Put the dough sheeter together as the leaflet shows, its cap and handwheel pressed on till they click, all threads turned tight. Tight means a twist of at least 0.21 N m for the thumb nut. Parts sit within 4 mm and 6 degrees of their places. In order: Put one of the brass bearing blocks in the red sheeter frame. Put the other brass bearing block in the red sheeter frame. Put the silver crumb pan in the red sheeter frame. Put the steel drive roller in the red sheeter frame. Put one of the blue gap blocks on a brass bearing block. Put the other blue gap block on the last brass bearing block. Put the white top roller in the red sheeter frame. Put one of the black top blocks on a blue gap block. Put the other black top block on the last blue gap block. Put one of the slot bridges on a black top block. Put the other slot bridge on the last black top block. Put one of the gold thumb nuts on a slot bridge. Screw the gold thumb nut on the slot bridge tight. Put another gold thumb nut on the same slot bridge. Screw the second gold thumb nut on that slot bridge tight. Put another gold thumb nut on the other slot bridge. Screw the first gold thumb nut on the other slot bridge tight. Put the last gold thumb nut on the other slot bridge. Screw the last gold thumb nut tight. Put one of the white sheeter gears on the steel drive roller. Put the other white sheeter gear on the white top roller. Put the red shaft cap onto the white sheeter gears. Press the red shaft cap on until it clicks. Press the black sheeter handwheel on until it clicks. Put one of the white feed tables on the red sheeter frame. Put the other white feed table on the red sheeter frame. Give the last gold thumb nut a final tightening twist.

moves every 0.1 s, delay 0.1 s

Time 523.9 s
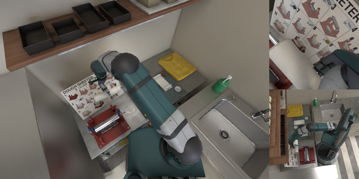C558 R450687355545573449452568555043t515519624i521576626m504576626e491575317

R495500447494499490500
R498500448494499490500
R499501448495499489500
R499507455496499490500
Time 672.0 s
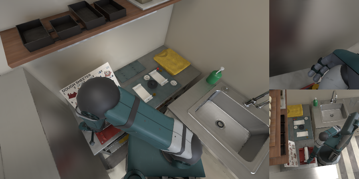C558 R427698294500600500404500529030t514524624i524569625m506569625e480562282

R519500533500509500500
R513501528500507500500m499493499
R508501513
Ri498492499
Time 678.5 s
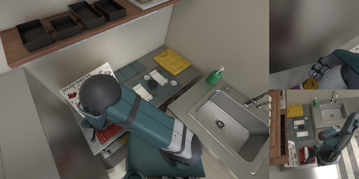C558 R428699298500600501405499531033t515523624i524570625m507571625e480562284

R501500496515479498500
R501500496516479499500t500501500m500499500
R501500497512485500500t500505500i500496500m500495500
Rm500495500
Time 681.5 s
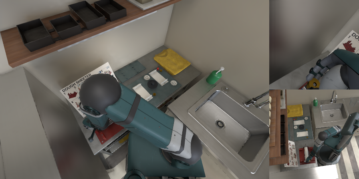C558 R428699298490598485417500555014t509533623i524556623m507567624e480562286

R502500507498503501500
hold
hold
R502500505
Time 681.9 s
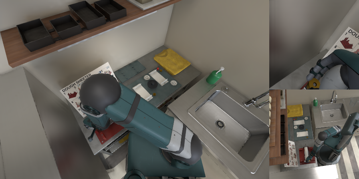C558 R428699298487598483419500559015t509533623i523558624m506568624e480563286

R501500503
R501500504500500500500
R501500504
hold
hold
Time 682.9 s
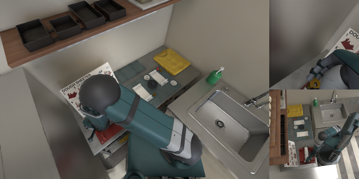C558 R427699297487598483418499557014t508534622i523556623m506568625e479563285

Rt501503499i500499499m500498499
Rt500498500i500502500m500501500
Rt500497500i500504500m500504500
R501500501t502491500i500509500m500508500
Rt505490501i500512501
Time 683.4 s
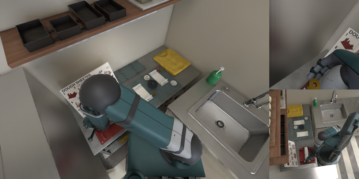C558 R427699297487598483418499558022t507529623i523560623m506571625e480563285

Rt506492501m500501500
Rt505498501i500505501m500496500
R500498500i500502501m500496501
R501493501500501500500
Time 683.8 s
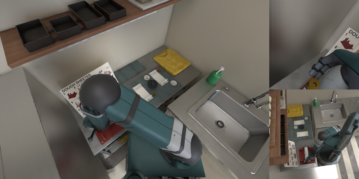C558 R427699297487598483419500558036t513521624i523571625m506573625e480563285

R501487502499501500500t501499500i500501500m501500500
R501481502i500501500
R501481501m500501500
R500489500500500500500
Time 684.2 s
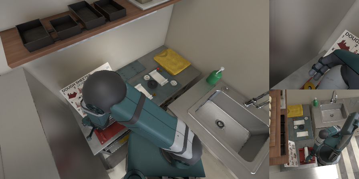C558 R427692297487598482419500559037t515521624i523572625m507572625e483558284

hold
R500500500
hold
R505500507500502500500
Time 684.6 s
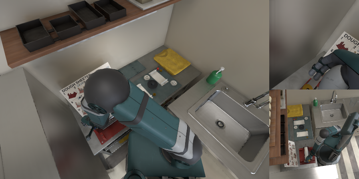C558 R428691297487598482419500559037t515520624i523573625m506573625e485556283

R516503524501505499500
R525505538502507499500
R529505544502508499500
R530504544502509498500
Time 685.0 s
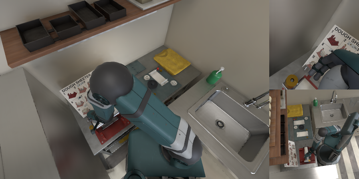C558 R435692309487598485424500565037t515520624i523573625m506573625e487556288

R533504543502509498500
R535503542503509498500
R537501540503509498500
R539500538502509498500
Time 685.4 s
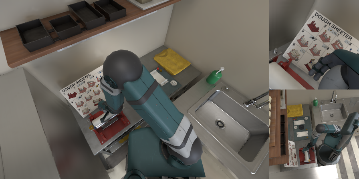C558 R449693327488599490434499575037t515520624i523573625m506573625e492557299

R541500536502509497500
R542500535502509497500
R544500533502510497500
R546500530502510497500
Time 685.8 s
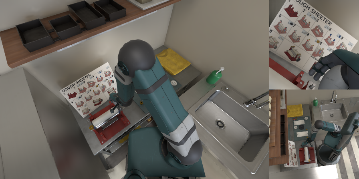C558 R466693342490599494445499584037t515520624i523573625m506573625e501556308

R548500527502510497500
R549499525502509497500
R550499522502509497500
R551500520501510497500
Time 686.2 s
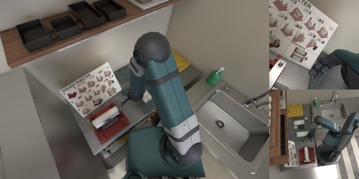C558 R486693353494600498458499591037t515520624i523573625m506573625e511555314

R552501517501510497500
R551506514501509496500
R546518512500508497500
R537531510500507498500
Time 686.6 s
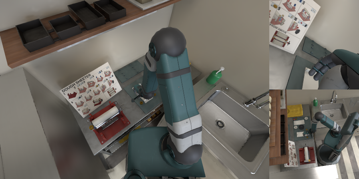C558 R507695360498600500471500596037t515520624i523573625m506573625e523555320

R523543506500504498500
R511549503
R504552501
R502544500501500500500
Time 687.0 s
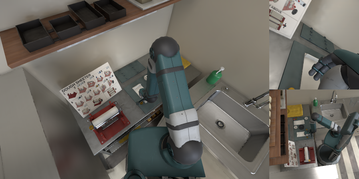C558 R515715362500600499476501597038t515520624i523573625m506573625e526571333

R501523500
hold
hold
R500500499
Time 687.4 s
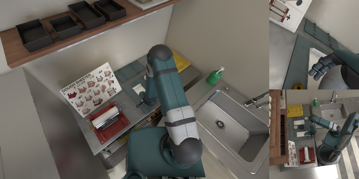C558 R515723362500600500476500597038t515520624i523573625m506573625e525583339

R500505500
R500515501
R500523501
R499525500
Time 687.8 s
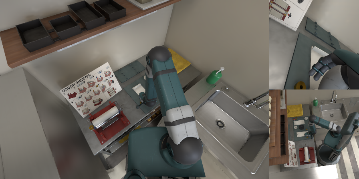C558 R515728362500600500476500597038t515520624i523573625m506573625e524586340

R499522500
R500515500
R500509500
hold
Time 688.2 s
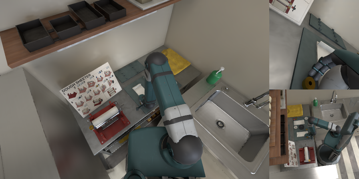C558 R515736362500600500476500597038t515520624i523573625m506573625e524595343

hold
Rt500503500i500497500m500496500
Rt500504500i500496500m500495500
Rt500504500i500496500m500495500
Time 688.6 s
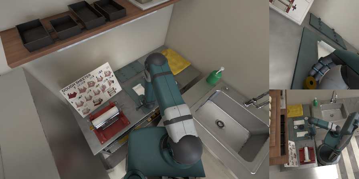C558 R515737362500600500476500597034t515522624i523571625m506571625e523596343

Rt500504500i500496500m500495500
Ri500496500m500495500
Rt500503500i500496500m500495500
Rt500503500i500496500m500495500
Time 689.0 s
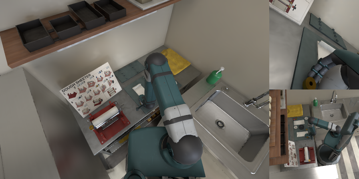C558 R515737362500600500476500597024t515526624i523566625m506564625e523596343

Rt500501500i500496500m500495500
Ri501500500m500499499
Rt501505499i500499500m500498499
Rt501510498i499498499m500497498
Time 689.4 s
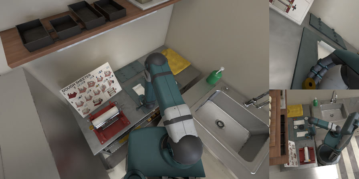C558 R515737362500600500476500597023t515526624i524564625m506562626e523596343

Rt501511498i499496499m500496498
Rt501511498i499494499m500494498
hold
Ri499494498
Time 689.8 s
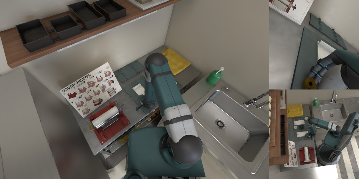C558 R515737362500600500476500597020t515528624i524564626m506562625e523596343

hold
hold
R501493500
R501483499
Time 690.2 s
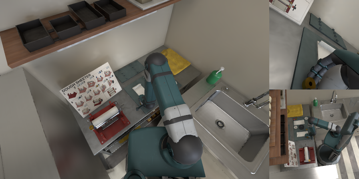C558 R515736362500600500476500597020t515528624i524564625m506561625e524596343

R500466499
R500453500
R500447500
R499447499
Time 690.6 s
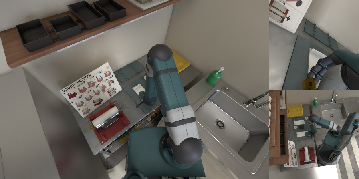C558 R515720362500600500476500597020t515528624i524563625m506561625e525582339

R496447499500499500500
R491449499500498500500
R479455497500495500500
R467463495499491500500
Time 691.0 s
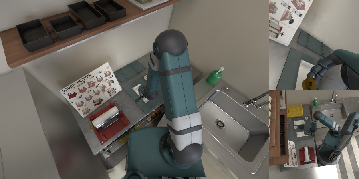C558 R512697361500600501474499596020t515528624i524563625m506561625e526560326

R456477494499488500500
R449490493500487500500
R446497491500486500500
R446500488500486500500
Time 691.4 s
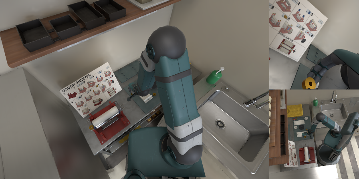C558 R493689359500600500457500590020t515528624i524563625m506561625e520551314

R447500483500487501500
R447500480500487501500
R448500478500487501500
R449501476500487500500
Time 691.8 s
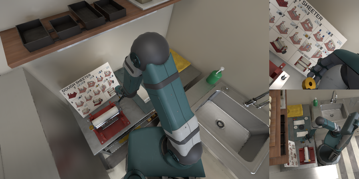C558 R471689352500600500439500580020t515528624i524563625m506561625e509552310

R450500473500487501500
R451500470500488501500
R454500468499488500500
R456499466500488500500
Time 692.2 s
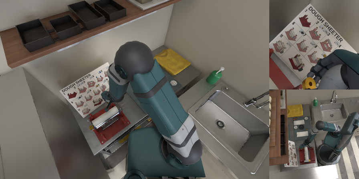C558 R450689340500600500425500567020t515528624i524563625m506561625e499554303

R458499464500488501500
R459499462500488501500
R460499460500488500500
R462500460500489500500
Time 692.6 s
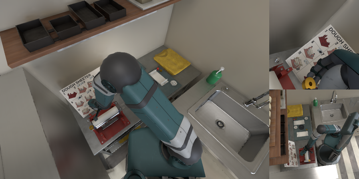C558 R433688325500600500414500552020t515528624i524563625m506561625e491555296

R466505464500490500500
R471508469500492501500
R483506481
R494502492500499500500
